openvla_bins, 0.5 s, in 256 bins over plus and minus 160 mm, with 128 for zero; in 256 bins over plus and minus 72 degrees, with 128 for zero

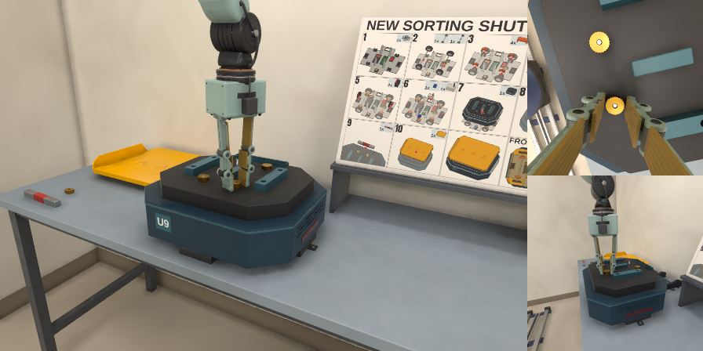R -69 7 906, -3 94 34, 75 -21 63, 36. Base. Camera 510, 3 -94 -34

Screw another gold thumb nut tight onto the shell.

128 128 128 130 56 101 52 128 128 128
